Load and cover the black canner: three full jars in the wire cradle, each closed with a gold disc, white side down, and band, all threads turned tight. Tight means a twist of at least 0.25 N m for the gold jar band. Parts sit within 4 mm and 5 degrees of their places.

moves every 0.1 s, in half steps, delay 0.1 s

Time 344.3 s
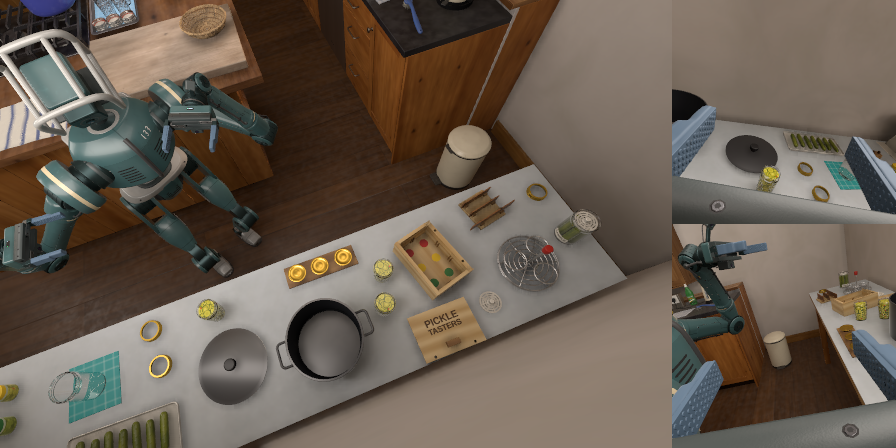C564 R299683339593508537537501407110e227747343 L391660385505508400401488494110e417724454

hold
R500496500 L500496500
R500486500e500486500 L500486500e500486500
R500474500e501474503 L500474500e499474502
R500464500e501462503 L500462500e500464500
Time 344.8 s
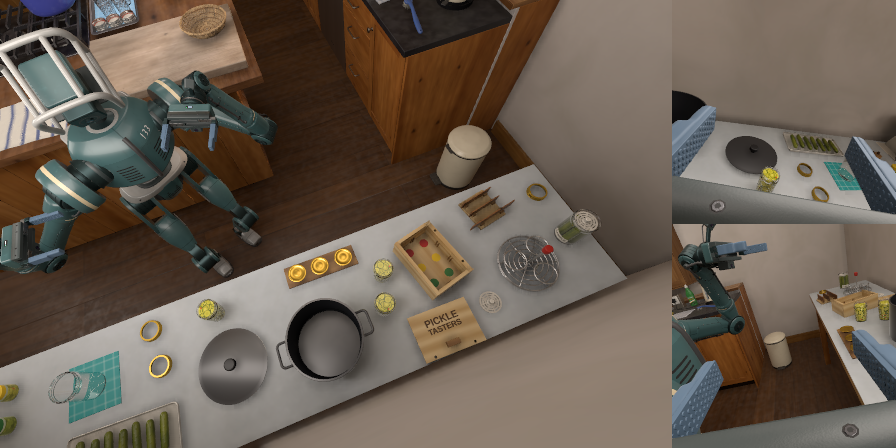C564 R299680339593508537537501407110e227744343 L391657385505507400401488494110e417721454

R500454500e499454497 L500454500e501454498
R500448500e497450492 L500448500e504446497
R500452500e498454495 L500454500e504452497
R500458500e501460498 L500460500e500460500
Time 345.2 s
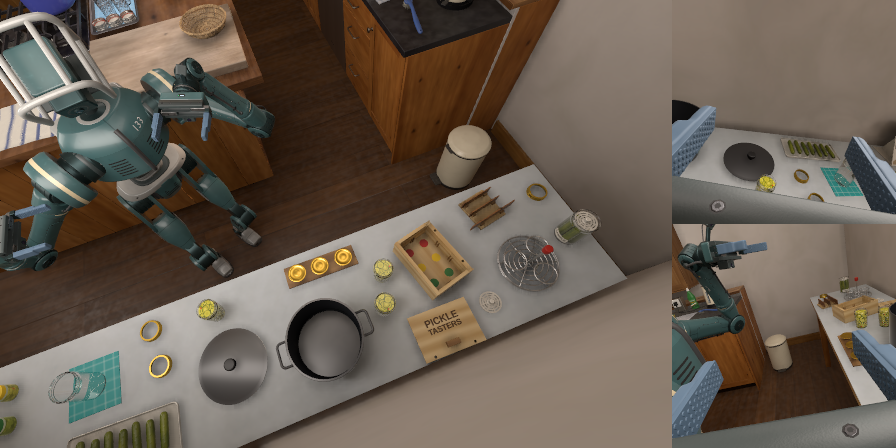C564 R299669339593508537537501407110e227733342 L391646385505508400401488494110e418710454

R500460500e502462501 L500460500e500460500
R500462500e501462503 L500460500e500460500
R500462500e499460502 L500460500e500460500
R500462500e500460500 L500462500e500462500
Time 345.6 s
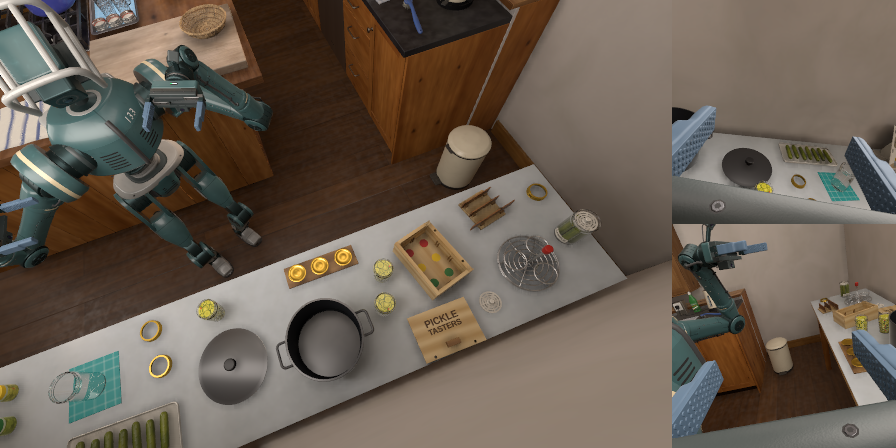C564 R299660339593508537537501407110e227724342 L391637385505508400401488494110e418701454

R500462500e500462500 L500464500e500464500
R500460500e500462500 L500462500e500462500
R500462500e501462503 L500462500e500462500
R500460500e502460501 L500460500e500460500
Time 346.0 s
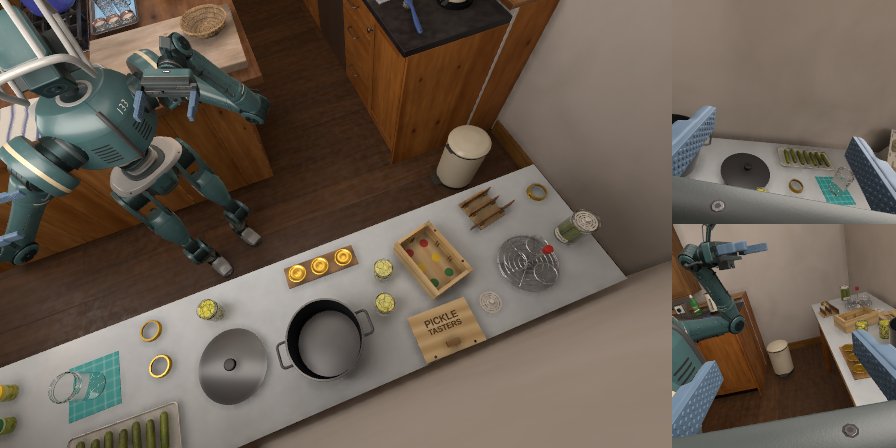C564 R299651339593508537537501407110e227716342 L391629385505508400401488494110e418692454

R500464500e501464503 L500464500e499464502
R500474500e502470510 L500474500e495474504
R500488500e502484510 L500486500e496488503
hold
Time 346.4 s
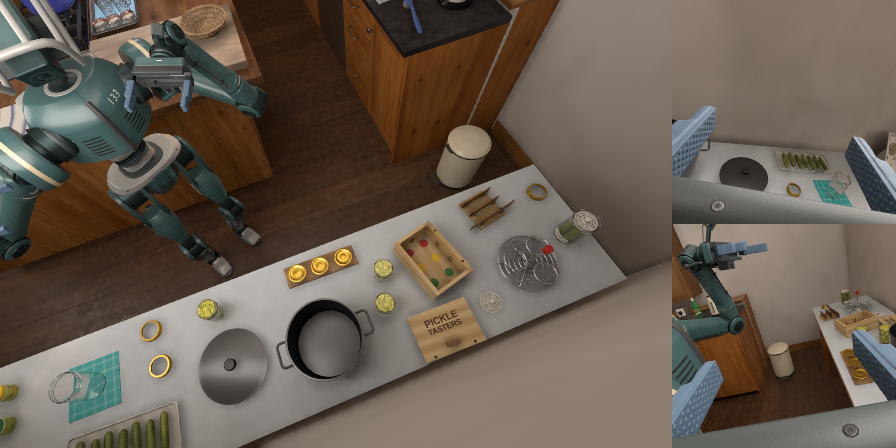C564 R299646339593508537537501407110e227709343 L391623385505508400401488494110e417687454

hold
hold
hold
R500498500
B502502498
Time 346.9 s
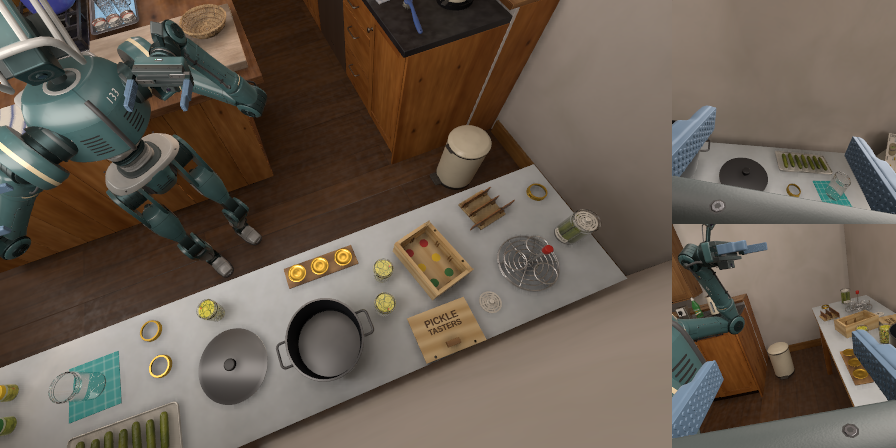C564 R299646339593508537537501407110e227709343 L391623385505507400401488494110e417687454

B505506494
B508510490
B510514486
B513518482
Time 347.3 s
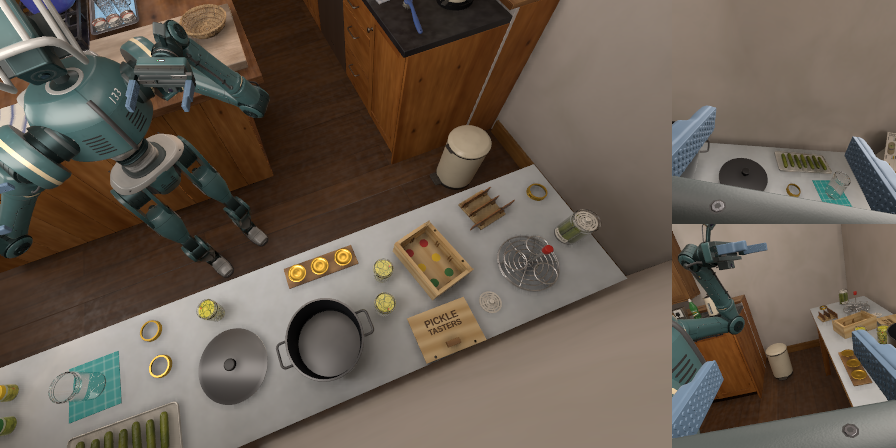C564 R301646340593508535535501406110e229709346 L394623383503508400401488496110e423686452

B516521479
B519524476
B521527473
B523529471
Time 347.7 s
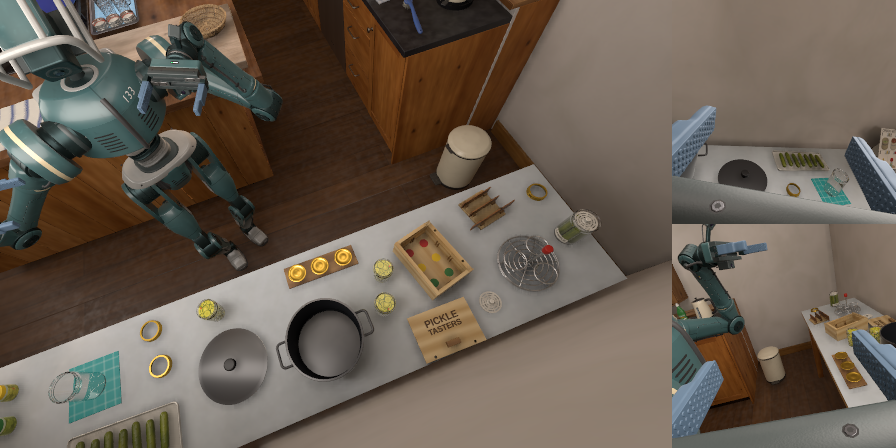C564 R307646343596508528528501404110e236709355 L402623380496508400401488503110e437686446

B525531469
L500500500 B526533466
B527535464
B528536464
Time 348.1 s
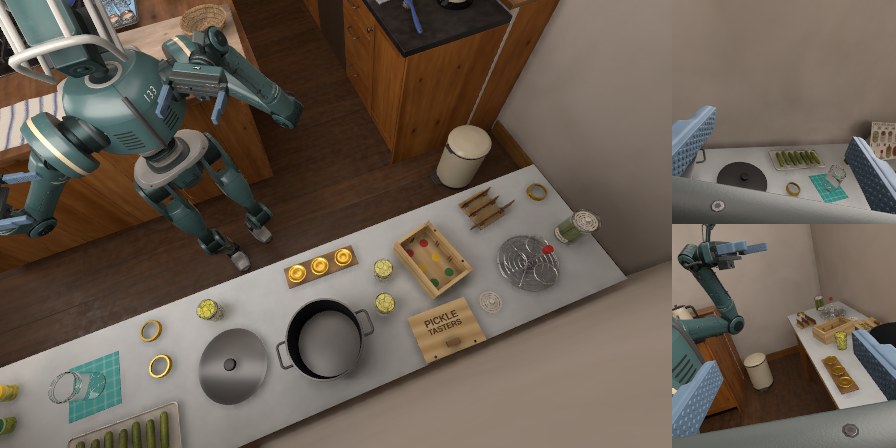C564 R315646346598508518518501402110e247709365 L414623374486508401402488513110e455686436

B529536463
B529536463
B529537463
B529536464
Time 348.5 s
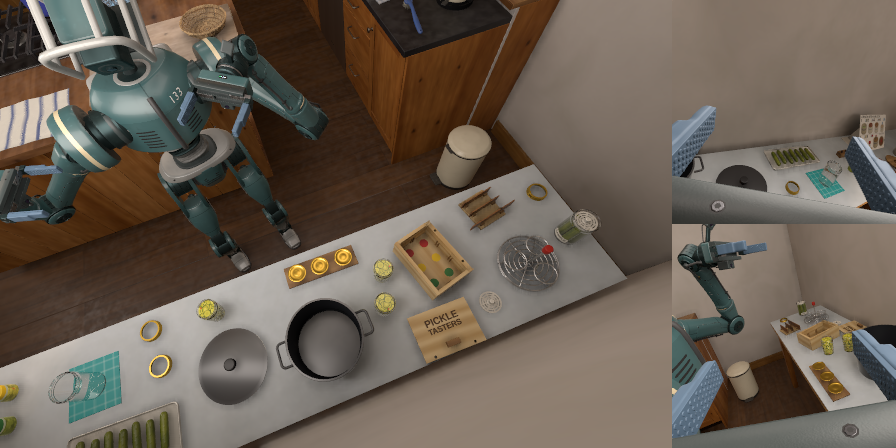C564 R326646349599508507507501400110e260709376 L427623365475508404404488524110e475686422

B528535465
B526533466
B525531468
B523529470
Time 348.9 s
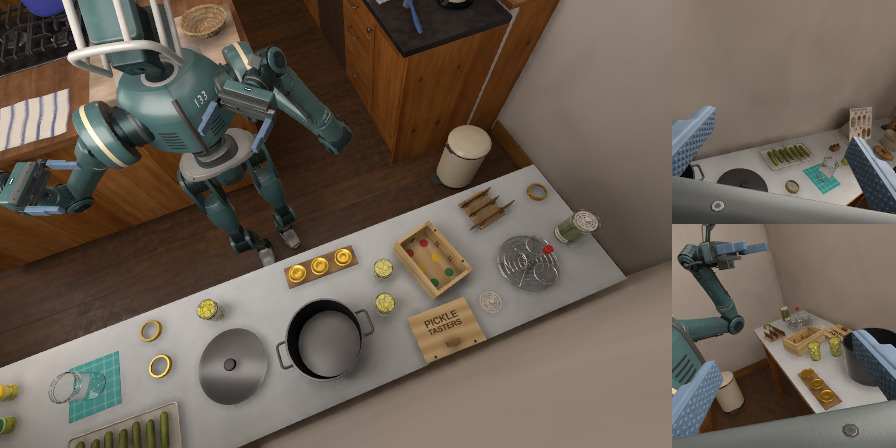C564 R336646351600508496496501400110e273709384 L438623356464508407407488535110e492686407

B521527473
B519525476
B516521479
B514517482
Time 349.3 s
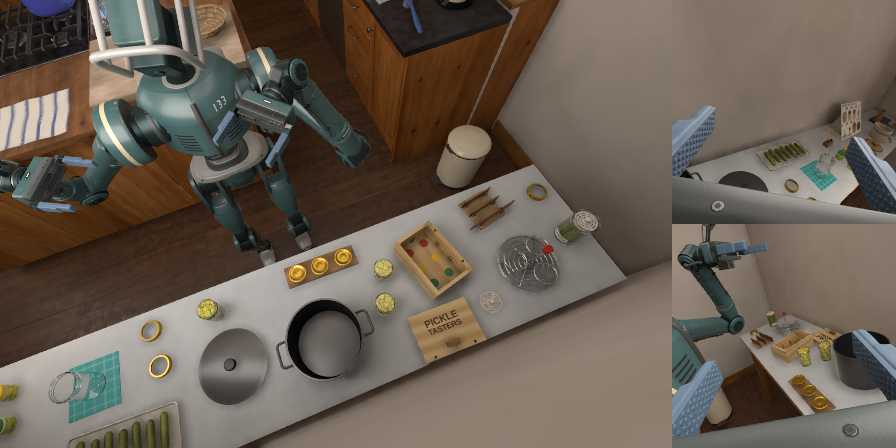C564 R344646351599508488488501401110e283709390 L446623348457507410410488542110e503686396

B511514485
B508511489
B505507493
hold
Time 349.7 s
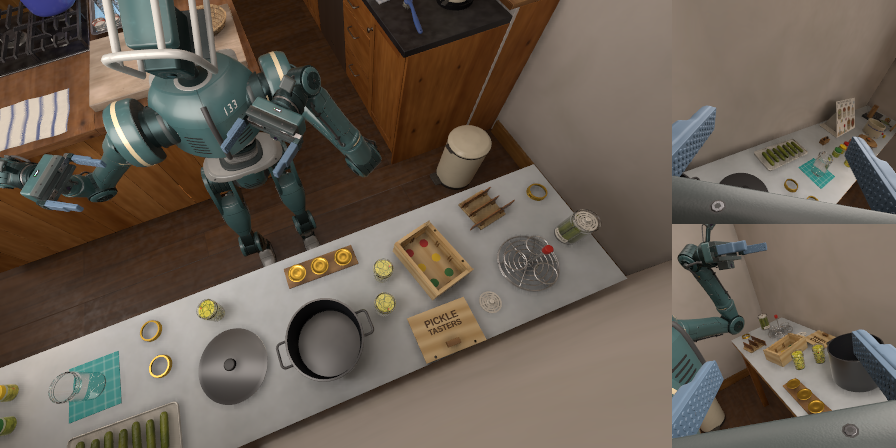C564 R347646351598508484484501401110e287709392 L449623344453507412412488546110e508686390

hold
hold
hold
hold
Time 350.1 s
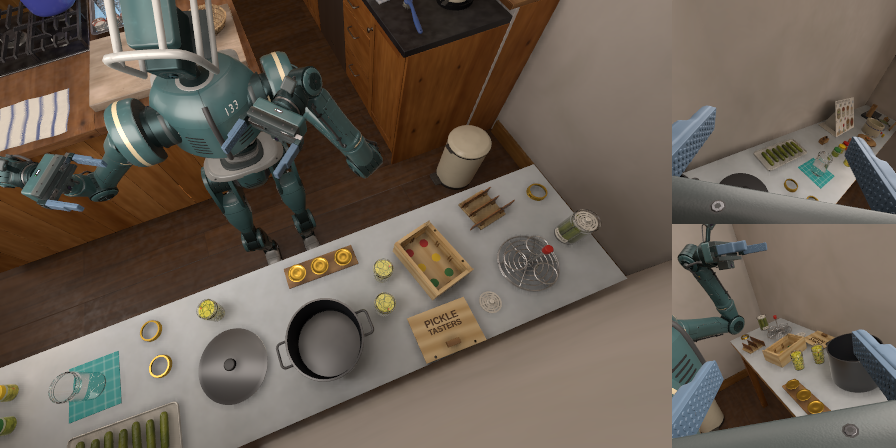C564 R347646351598508484484501401110e287709392 L449623344453508412412488546110e507686390

hold
hold
R518512491499498502500 L506524496501502498500
R538524479500496504500 L515550492505504496500
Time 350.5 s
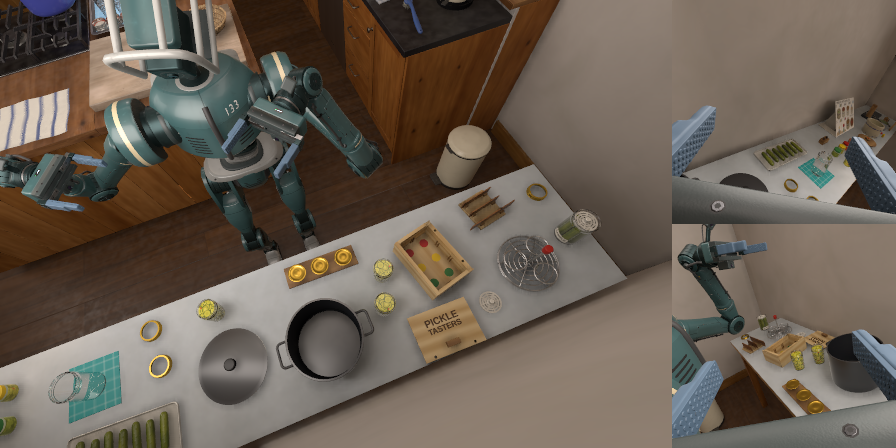C564 R348647351598508485484501401110e287710392 L450625343453508412412489546110e508688391

R558534467499494506500 L525574486508504493500
R570544459498494508500 L529590483509506491500
R576550456498492508500 L529600483509508491500
R577550454500492509500 L531602482509508491476e490570571
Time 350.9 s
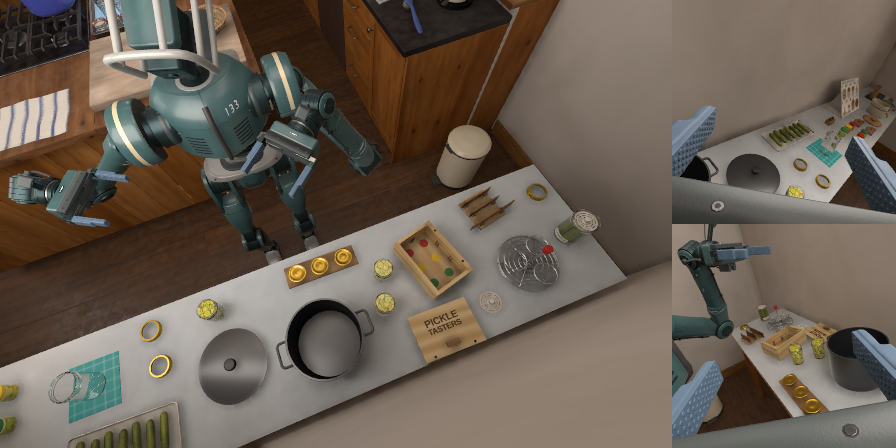C564 R363656342599513490490499400110e286707389 L456644340449516415414491550110e508703405

R577550454499494511500e477458466 L532602485510506489500e486560571
R578550452497494510500e477448457 L531604489510506489500e487550574
R579550455498492508500e480440443 L530604495510506489500e489542575
R579550455498492508500e484430434 L530604499510508489500e490536571
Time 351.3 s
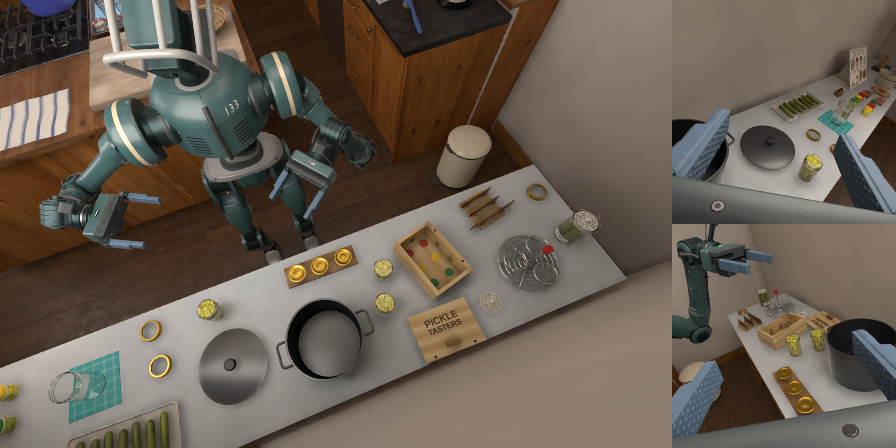C564 R381667333598520497497498400110e281696378 L463667338447527419416494553086e505715421

R569548461498494508500e488424435 L526592502509506491500e490528564
R558548467498496508500e506454440 L521582506506506492500e489520557
R554554474499494511476e532504442 L522582509506506492500e488516554
R558568487498490513500e546534445 L526594511509506491500e488514554
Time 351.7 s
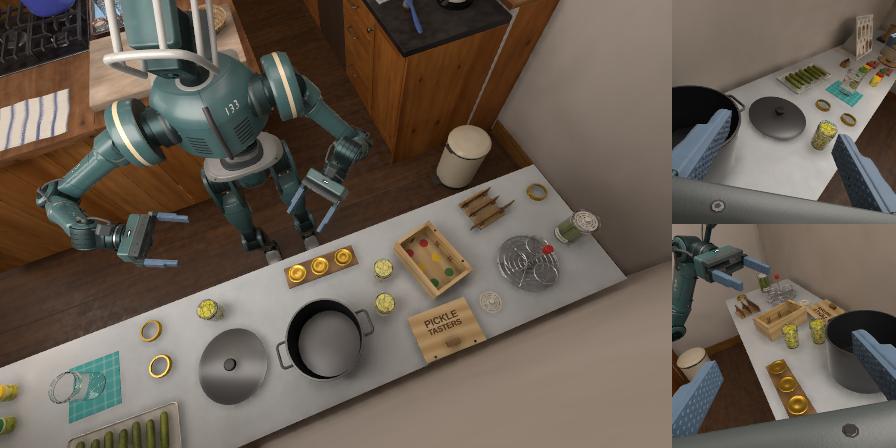C564 R394678325596527502503497400106e283688365 L468687339445534424418496557086e502721435

R555584501497486514500 L528600512510506489500e488512554
R542592519498484517500 L531602514510506489500e488508550
R530594533497484519500 L533602515509506491500e488504546
R526598538495484518500 L533604515509508491500e491502540
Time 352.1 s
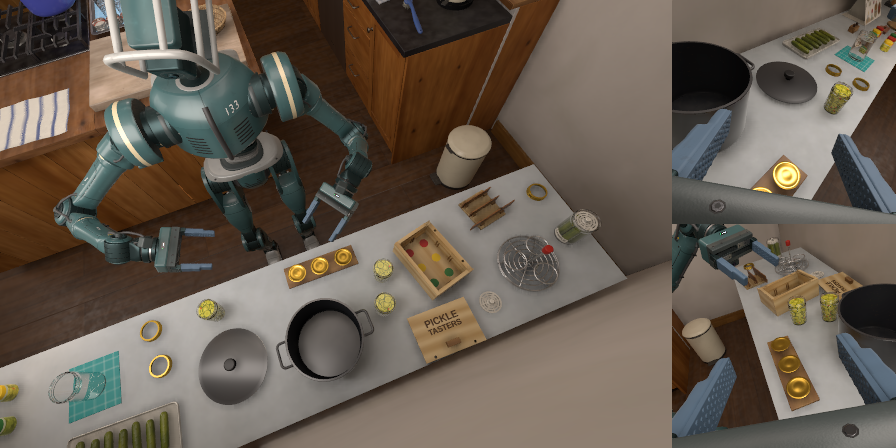C564 R404697329592538512515496401086e292696359 L475710342444544429421498561086e499723446

R529598535496484516500 L534604517510508489500e493500532
R536596525498486517500 L536602518510506489500e494500526
R546592512498486517500 L537602516510506489500e494500520
R555588501498486517500 L535602516510506489500e496500512
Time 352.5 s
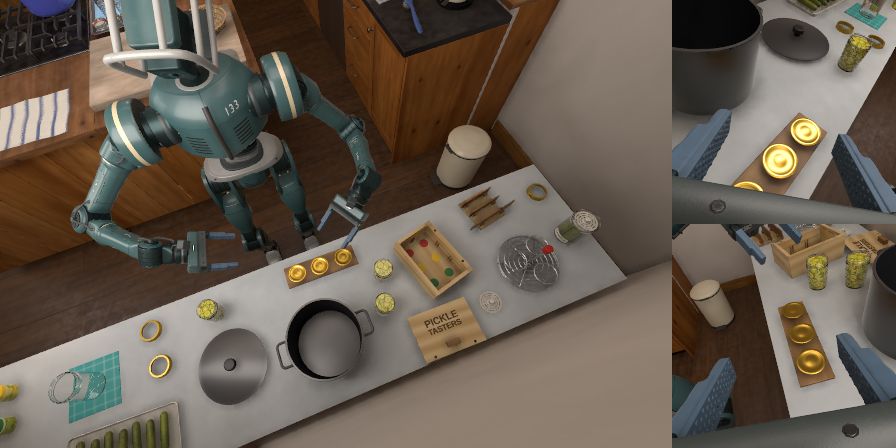C564 R412719334584549521526497404086e301705356 L483733346444553436424499565086e498723452

R560582492496486516500 L531602514510506489500e497502505
R563578487497486514500 L528600512510506489500e496504498
R564576485497488514500 L522590509509506491500e496504491
R562574484497488514500 L516570504506506492500
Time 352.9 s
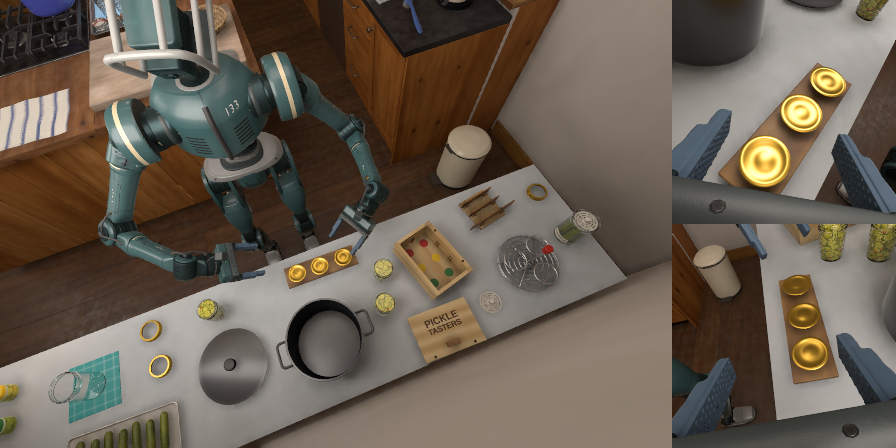C564 R426737332576558529537498407086e319713350 L489755349445562443428500569086e497724452

R555566485498490513500 L508546502505504494500
R541548490498492508500 L504520502
R526530493497496505500 L502504501
R511514497498498504500
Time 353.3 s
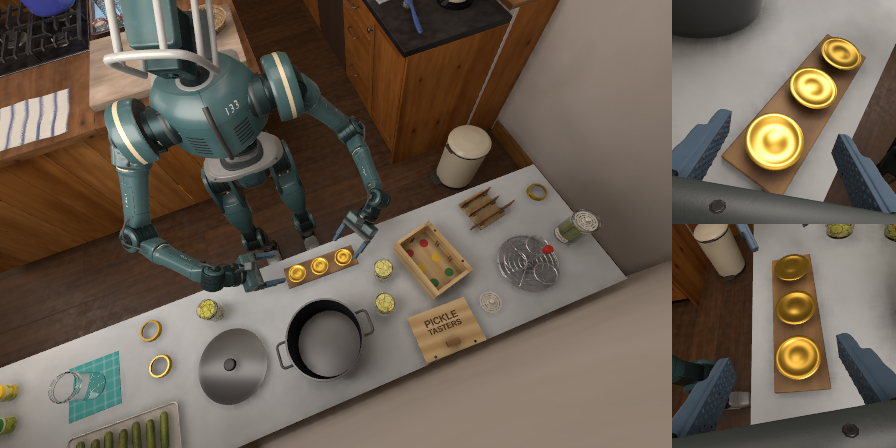C564 R436748329570564533543500410086e332715347 L490761350446564446429500570086e497724451

hold
hold
R500498500 L495516493
L491534487
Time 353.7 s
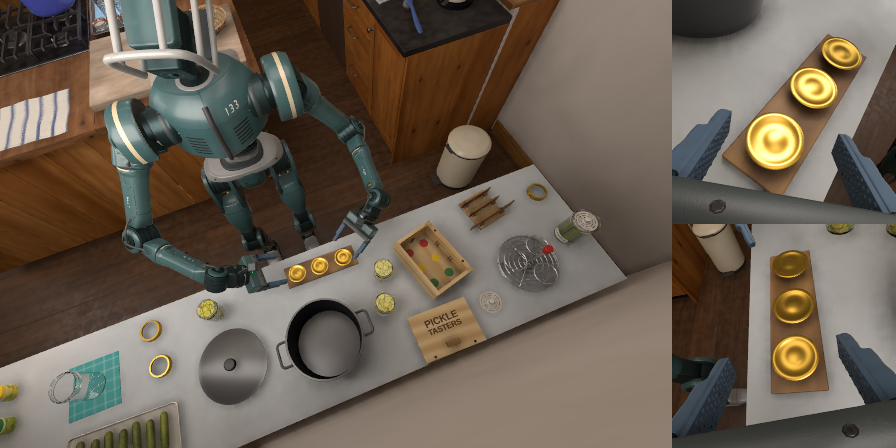C564 R436748329569564533543500410086e332715346 L490763349446564446429500570086e496724450

L488542485
L488544485
L490540488498498499500
L495532493498498499475
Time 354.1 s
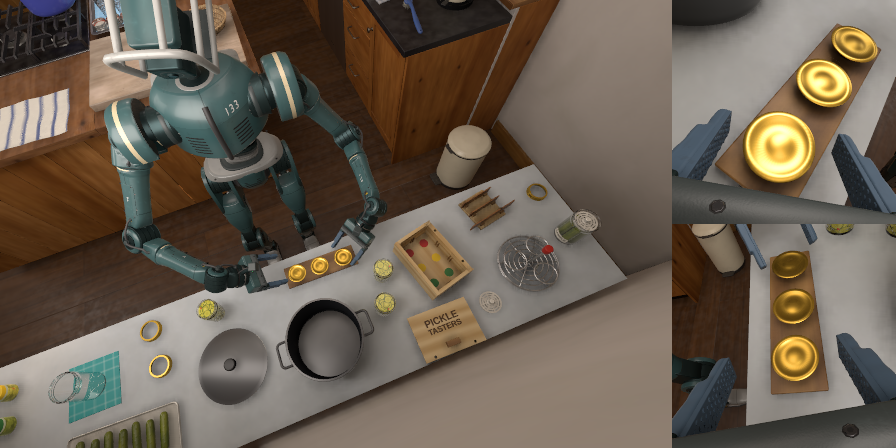C564 R436748329569564533543500410086e332715346 L487772346446564445429500570086e493727447

L497520496500500500500
hold
hold
hold
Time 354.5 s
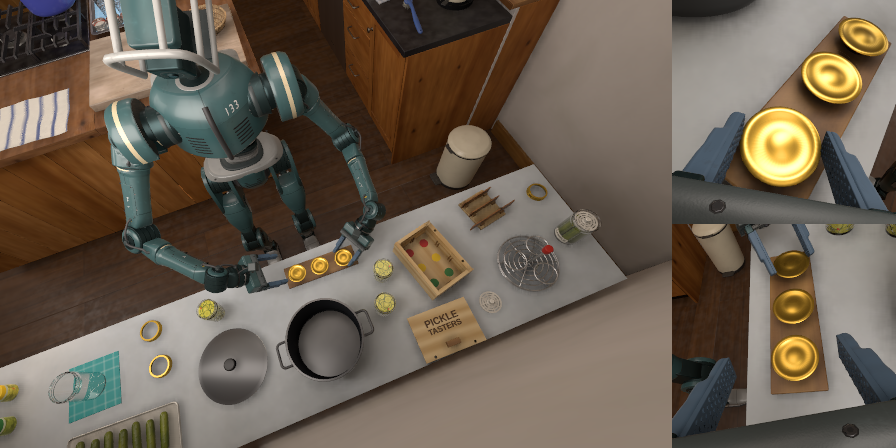C564 R436748329569564533543500410086e332715346 L487775346446564445429500570065e493727446

R505516503500508500500 L499480502
R512532506500518500500 L501456503e506496510
R519544512500526500500 L504434500500498500500
R520550513500528500500 L513418497500496500500
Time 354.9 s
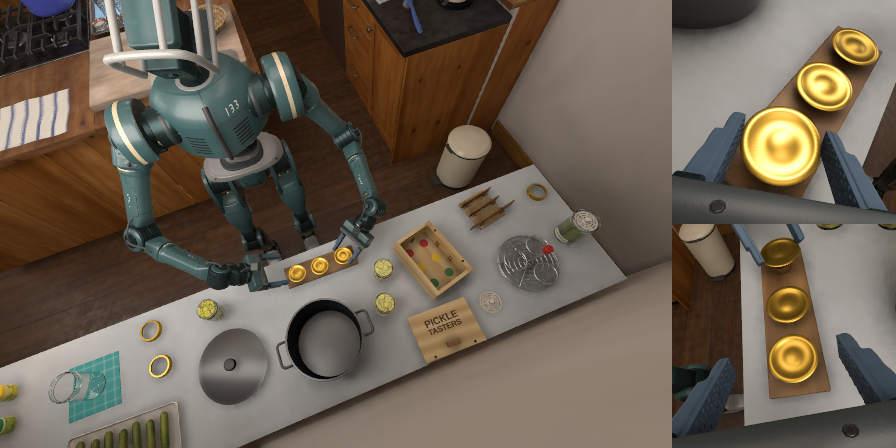C564 R439754330572565525532500405086e332718350 L487766346447564445428500569065e494726448

R517546511500524500500 L527410496500494500500
R512534508500518500500 L545416491500490500500
R506516505498510499500 L572446487500486500500e524482488
R502504501 L594478483499484502500e520486479
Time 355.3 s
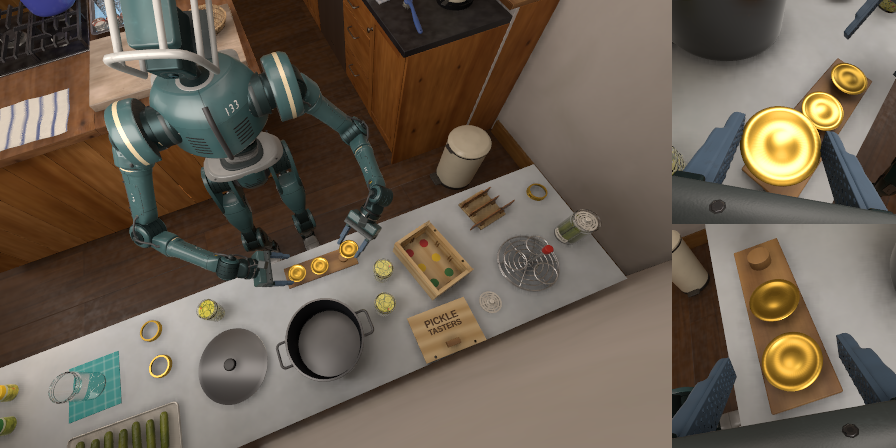C564 R441762332575564514519500402086e332721355 L497749344452565441423501564065e501721447

L604494481499484502500e523486473
L607500480500482500500e524484470
L607500480501482498500e522482466
L607500480501482498500
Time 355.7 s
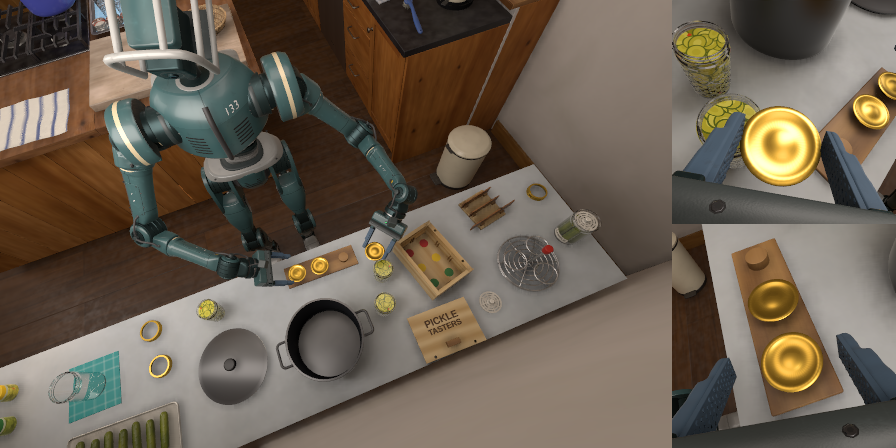C564 R441762332575564514518500402086e332722355 L524748339460564435415500552065e506718440

L604500481500482500500
L594502483500484500500
L574502486501488498500
L552500491501490498500
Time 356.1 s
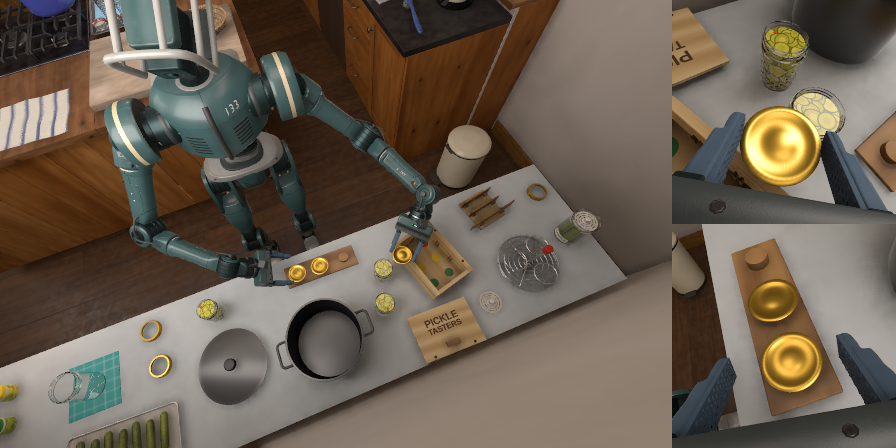C564 R441762332575564514518500402086e332722355 L541749337466564431410499544065e511712432

L527500496
L510500498
hold
hold
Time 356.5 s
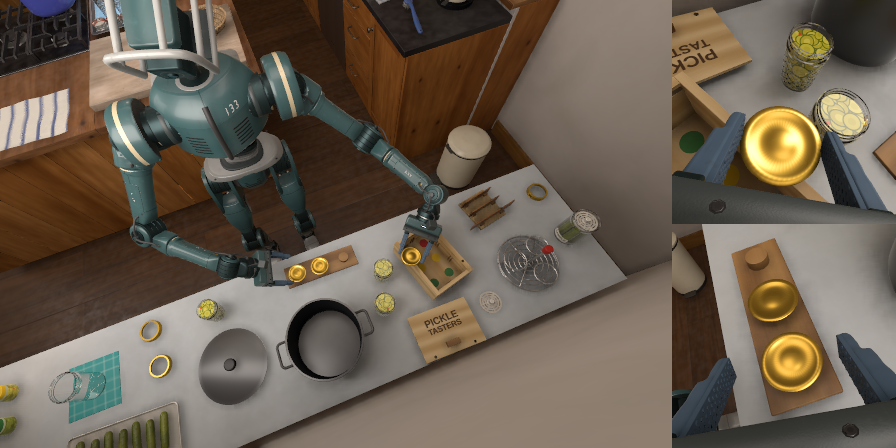C564 R441762332575564514519500402086e332722355 L545749336468564430409500541065e512711430

R508514502 L482502495
R517528502502500501500 L463504490
R521536504 L445506485
R520536501500502500500 L435506482e476528512
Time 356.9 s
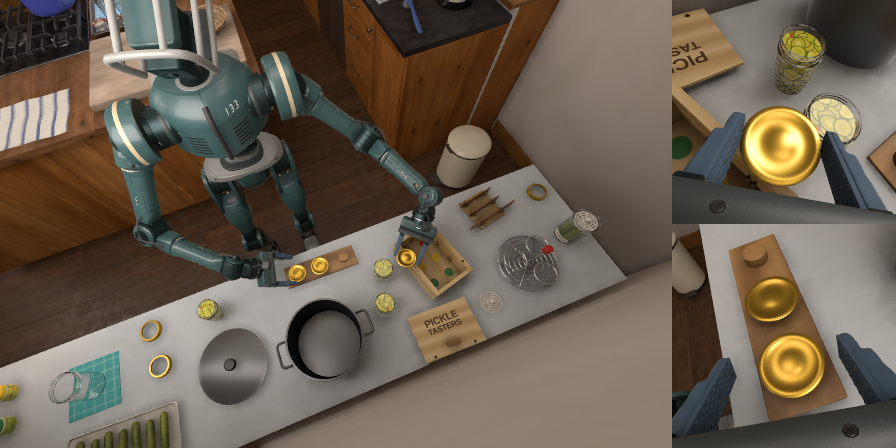C564 R444767332575564515519501402086e336723355 L538749334468565430409500541065e510714432

R514534503 L430506480e473528509
R508528502500500500475 L436506481498500499500e476522508
R504516500 L449514485
R502506501 L469522491
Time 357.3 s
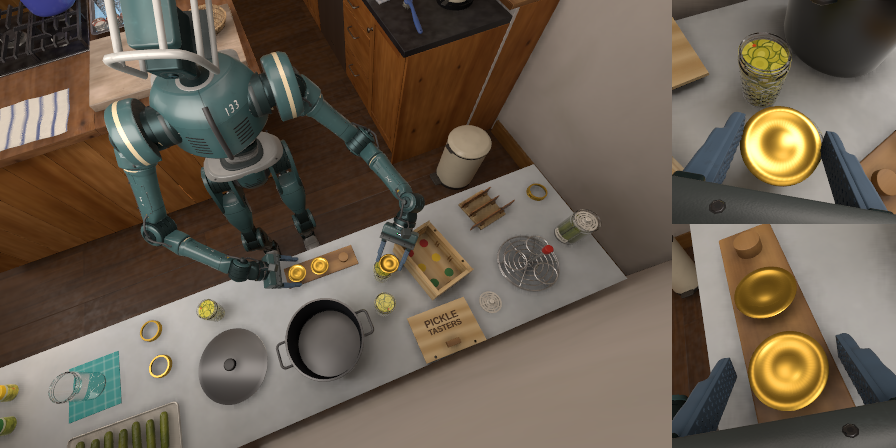C564 R447773333575564514518501402076e339724357 L524751330469564430409501541065e504719434

L485522495
R500500500 L496520500500500500520
L499514502
L500506500
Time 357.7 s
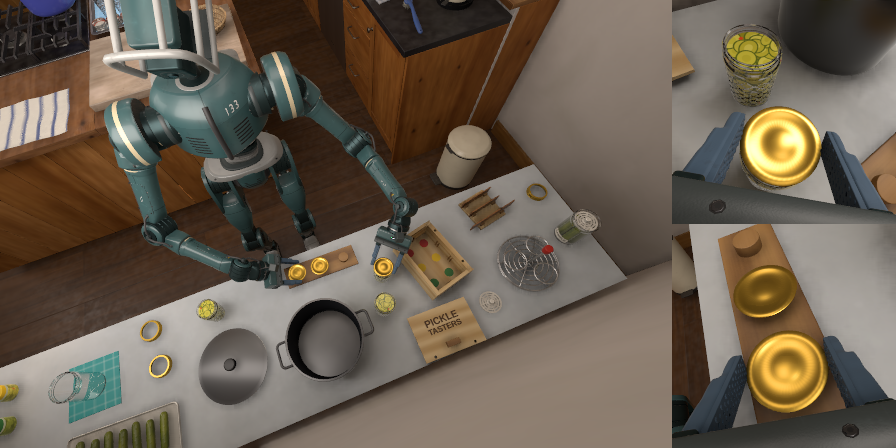C564 R447773333575564514518501402065e339724357 L522755329469564430409501541074e503720433

hold
hold
hold
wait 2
R500480500 L499480506
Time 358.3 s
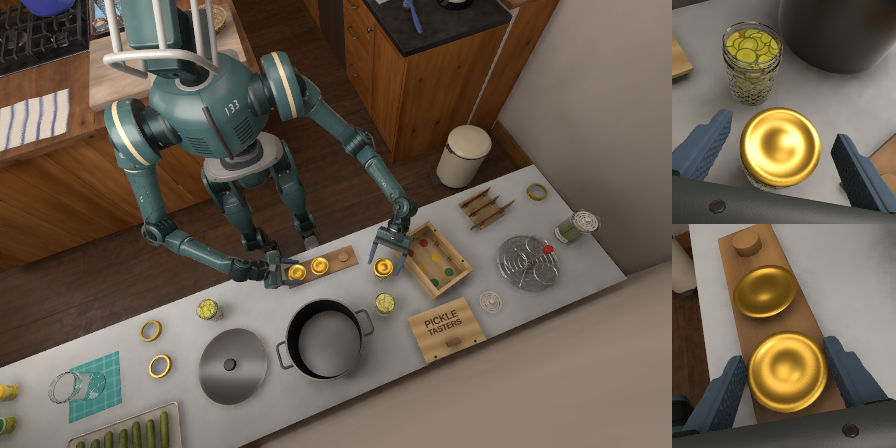C564 R447773333575564514518501402065e339724357 L522756329469564430409501541085e503720433

R500456500 L493460514500504500500
R497434496 L460466522500512500500
R490420493500502500500 L423482523499518502500
R474416485500504500500 L401494523499522502500e482516527
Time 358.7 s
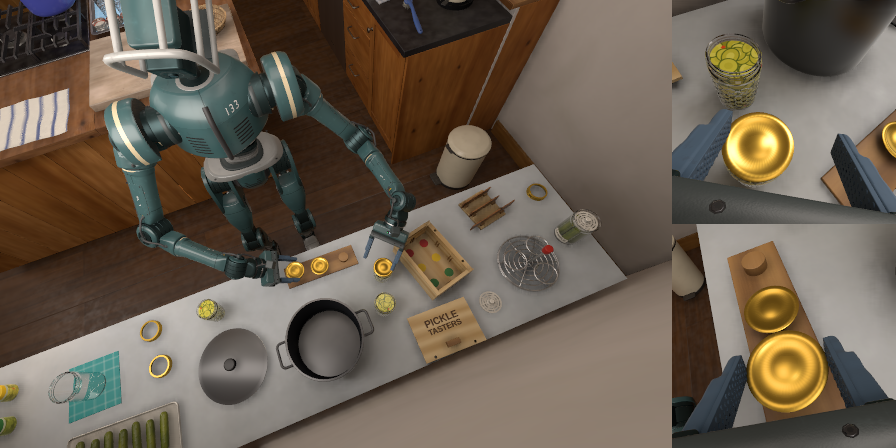C564 R446760332575564513517500401065e335721353 L513749333463564432412501548085e503720439

R456422475500506500500 L394498522500524500500e477518522
R435448465501508498500 L394500522500524500500
R419472456501510498500e434480507 L396500523499524502500
R412490453500510500500e433480513 L397502526499524502500
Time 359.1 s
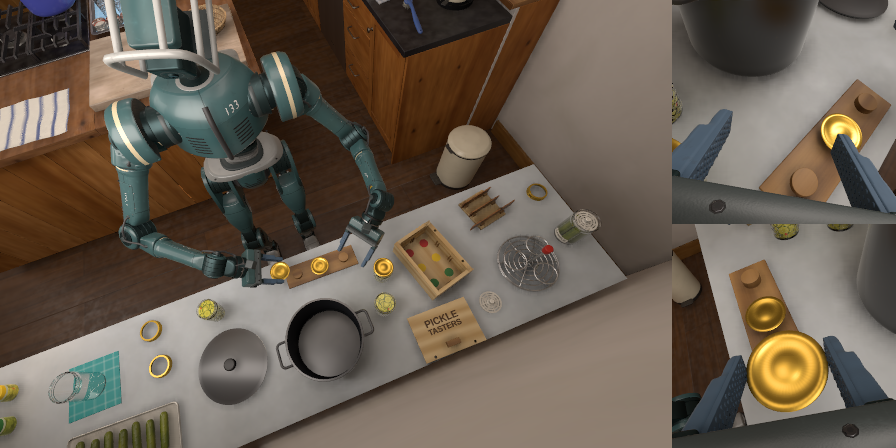C564 R432747325576564509511500401065e323716352 L490749338451563440422501563085e499723443

R411498450500510500500e435478512 L402510524499524502500
R409500449500510500500 L421536518502520501500
R409500449500510500500 L443558511500516500500
R410502452500510500500 L465560507499510502500
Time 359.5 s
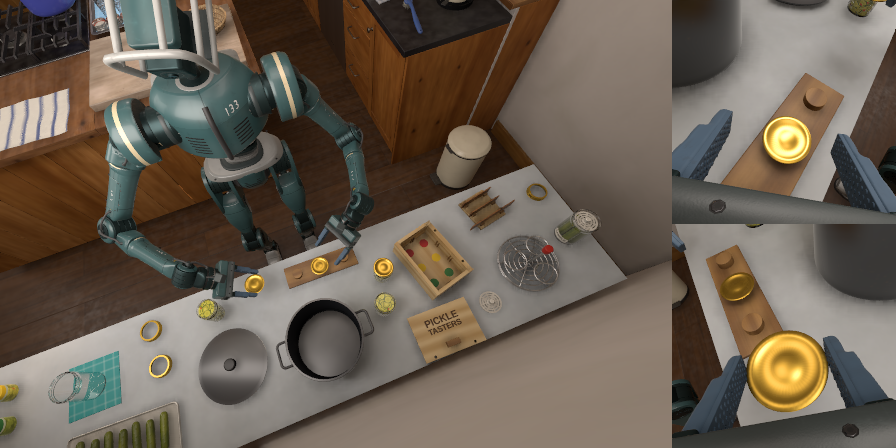C564 R412747314577564503503500400065e308711355 L472756342443563448433500574085e494726445

R410502452500508500500 L485546503499506502500
R408502451500508500500 L496524503
R409500449500510500500 L500508500
R410500452500510500500
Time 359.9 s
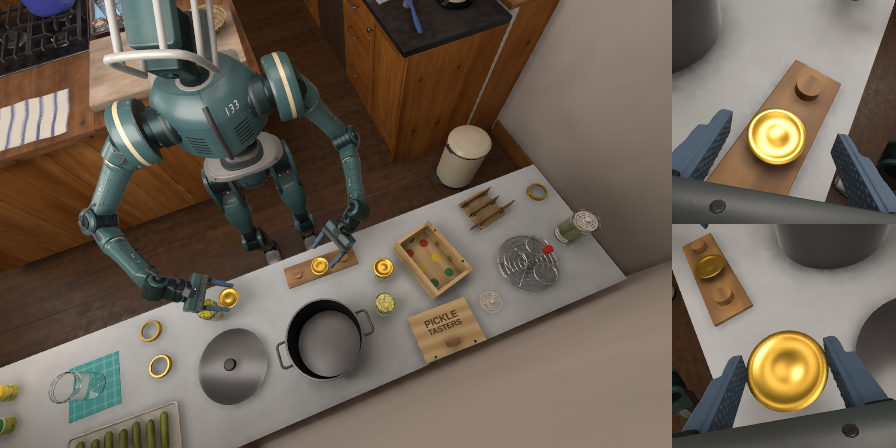C564 R392747303577564497497500400065e298704358 L470763343441563449435500576085e492727445

R408502451502510501500
R408502451500510500500
R410500452500510500500
R414500454500510500500
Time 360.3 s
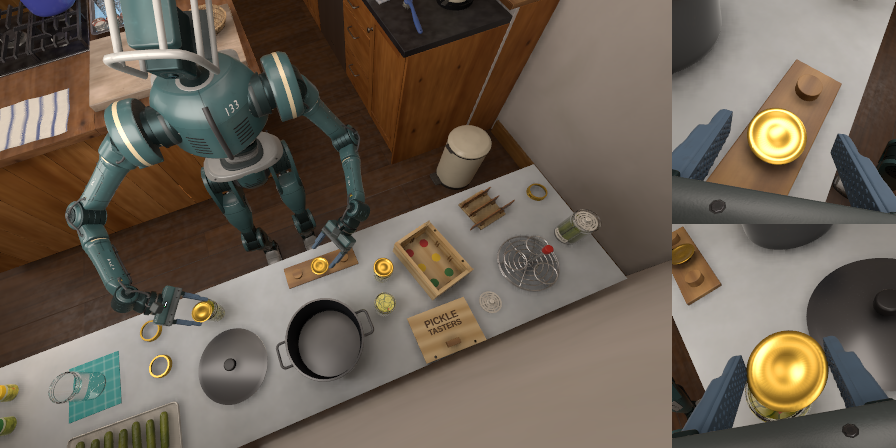C564 R372747292576564492489500401065e293700360 L470762342441563449435500576085e492727445

R419500456499508502500
R437502465499506502500
R456500475500506500500
R480500487
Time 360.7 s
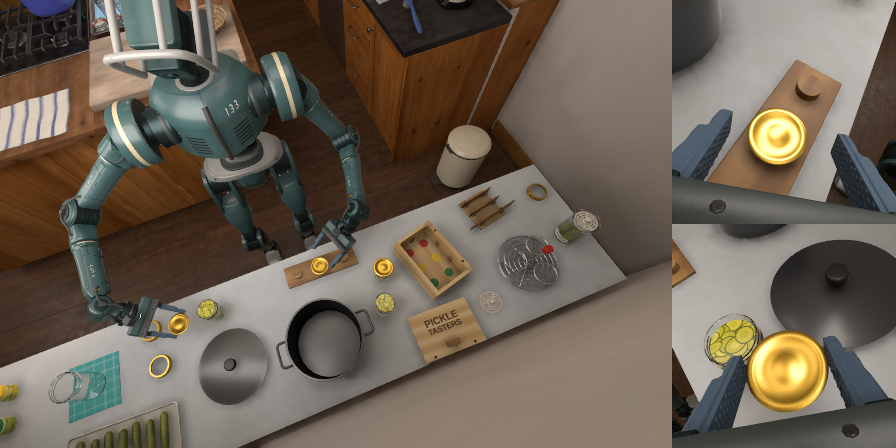C564 R358747284576564488484500401065e291698360 L470762342441563449435500576085e492727445

R493500496
hold
hold
R517502511 L492516494
R533502524 L484530487
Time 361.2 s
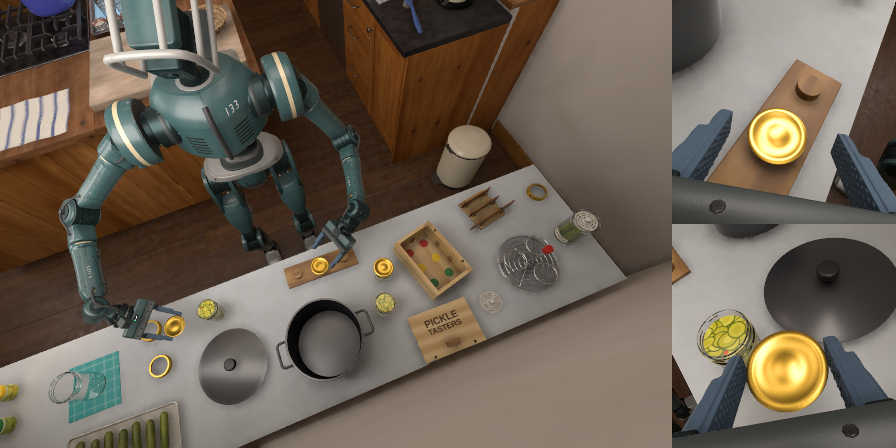C564 R357747284576564487483500401065e291698361 L470763342441563449435500576085e492728444

R544504533 L481538484
R552504540 L481542484502500501500
R557504543 L487540486e478510482
R555504542502500501500 L491530491501500498477
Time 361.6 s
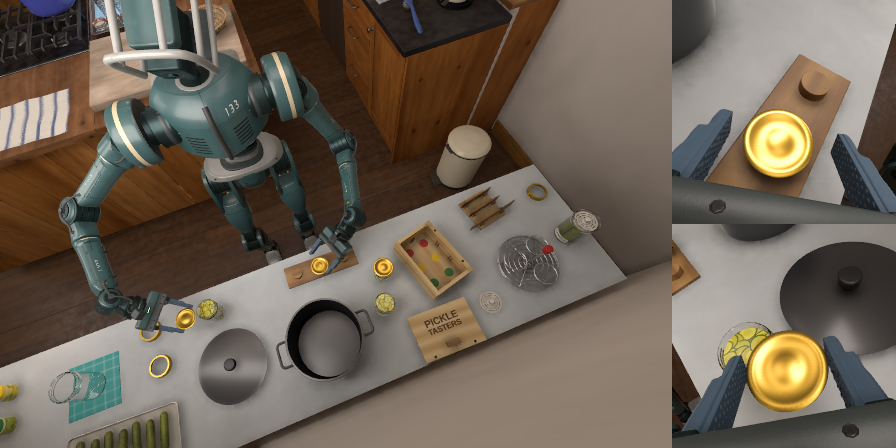C564 R367748292576564487483500401065e290698363 L466772339440563450435499576085e488730440

R542512533 L496518495
R529520522
R515522510
R504520505500500500519
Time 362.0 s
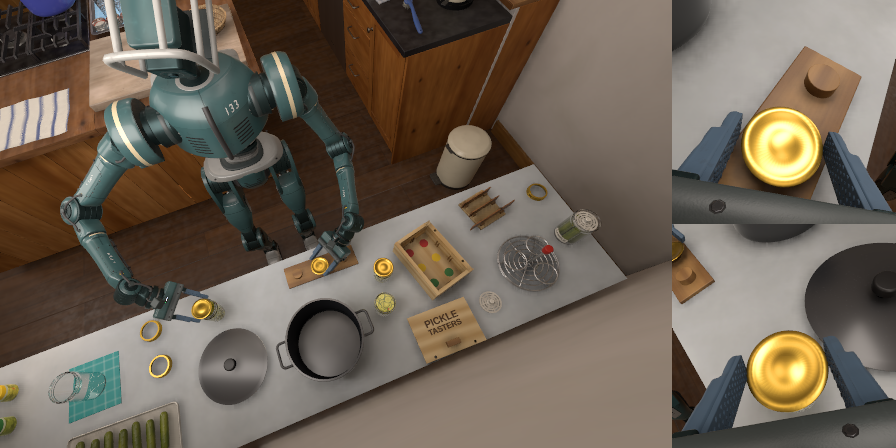C564 R376751298575565488483501401065e291700363 L465775338441563450435500576066e487730439

R499514502
hold
hold
hold
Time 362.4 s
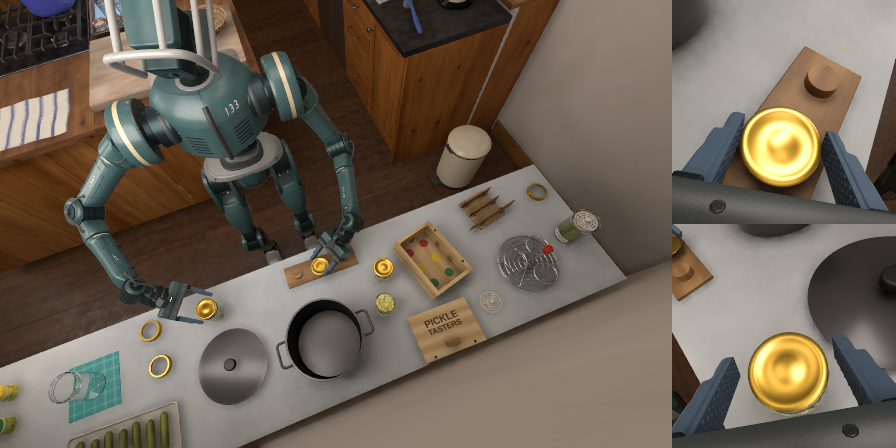C564 R376753298575565488483501401084e291701364 L465775338441564450435500576065e487730439

hold
hold
R494478499 L499482502
R485458499499498502511 L500458500
R471458499496488507500 L504436500500496500500
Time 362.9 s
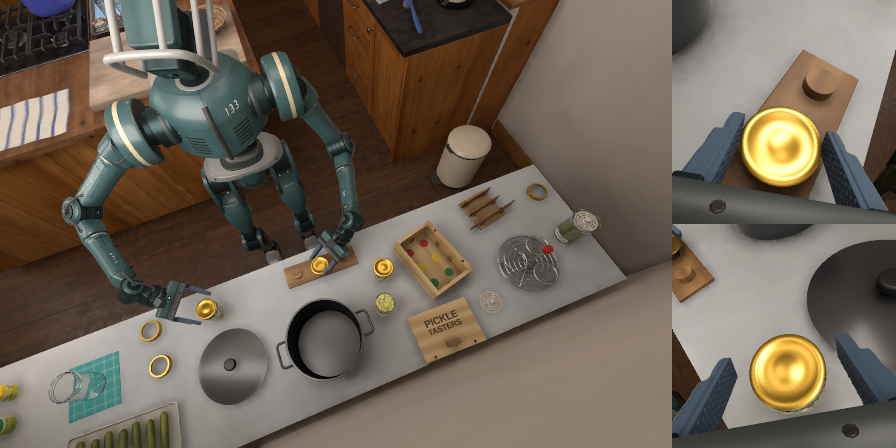C564 R374749298575565488484500401089e289698364 L465771338441564450435500576065e488730440

R460472495495480515500 L511422497500492500500
R453486492493476519500 L521414490500486500500e516492504
R449498490492474521500 L531414484499480502500e512494499
R446504488492472521500 L549440475499472502500
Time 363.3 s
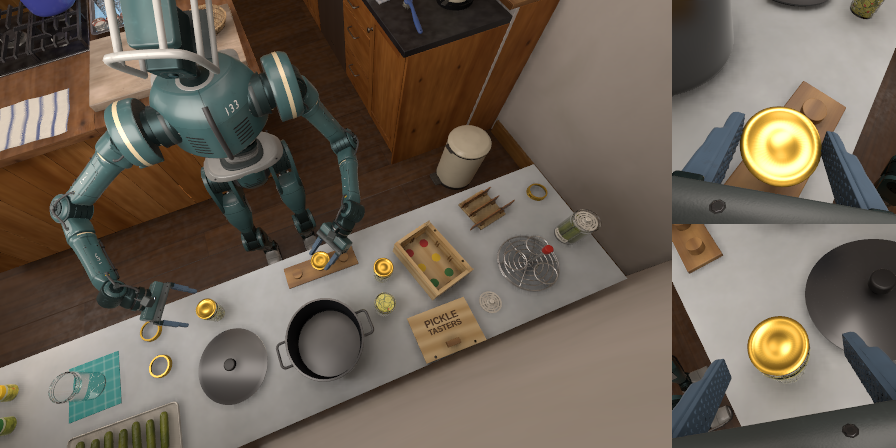C564 R364745296567574496502493400095e288693361 L469752336447563444427500569065e492728441

R446506491491472522500 L566472467500468500500
R446506491491472522500 L575490462500466500500
R446504488491472522500 L580498462500464500500
R446504488491474522500 L577502463500464500500
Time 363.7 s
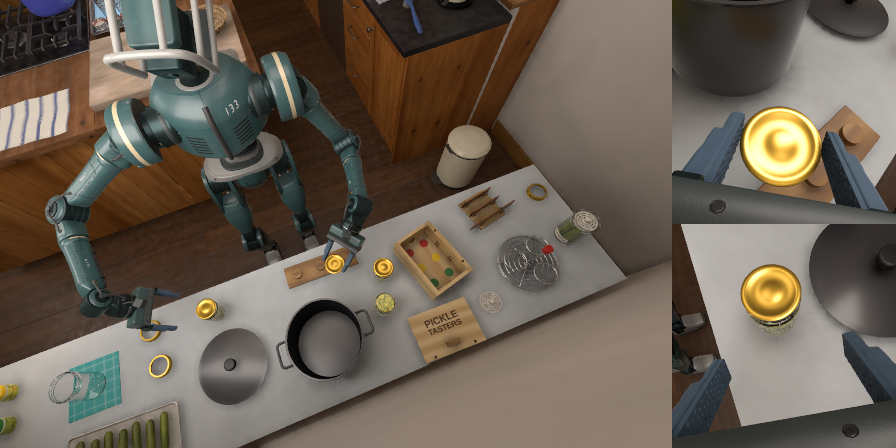C564 R351746294552585504527488404095e288690358 L488749327465563431411499545065e493727438

R446504488491474522500 L577502463498466499500
R444504487491472522500 L576500465498466499500e492504476
R446504488492472521500 L572500469500468500500
R446504486492474521500 L555500476500476500500
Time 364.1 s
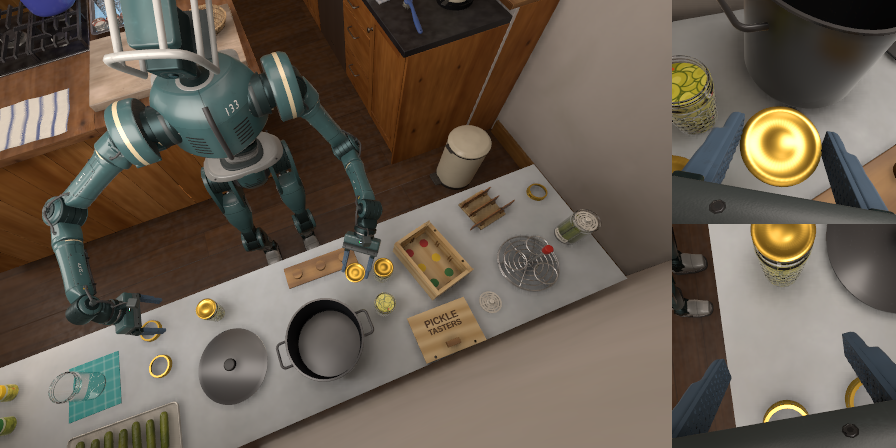C564 R340747291538592507546488412095e289688356 L502749321481563425403500524065e492727433

R445504485491474522500 L538500483500484500500
R445504485491472522500 L521500490500490500500
R444506487491472522500
R446516486491472522500
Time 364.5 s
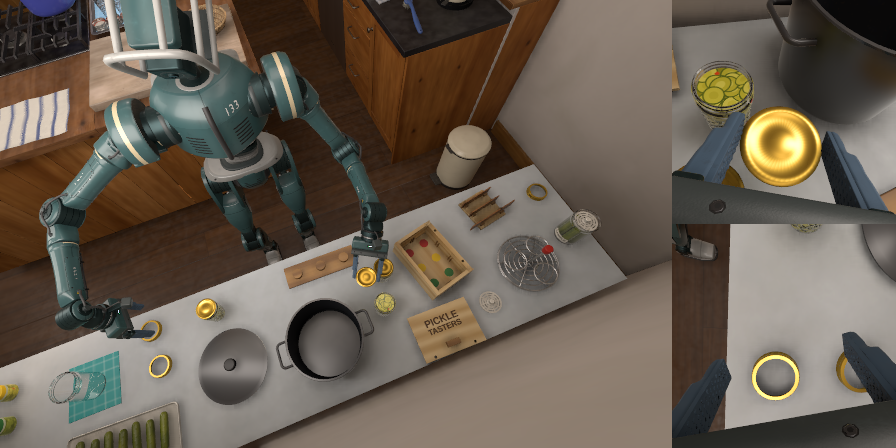C564 R328748288521598506565491425095e290686354 L508749319487563423401500516065e492727431

R451532486491474522500
R459554488490474520500
R464568491491476518500
R478564495493482514500
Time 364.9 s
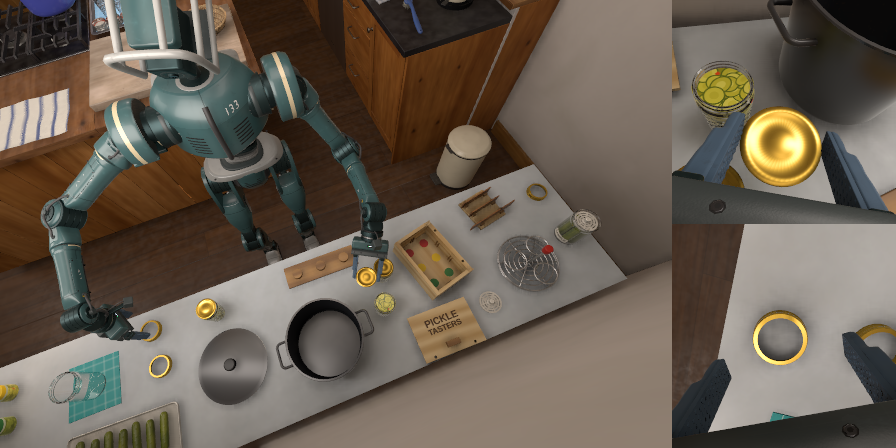C564 R318759285505600502579498439095e291688353 L507749319487563423401500516065e492727431

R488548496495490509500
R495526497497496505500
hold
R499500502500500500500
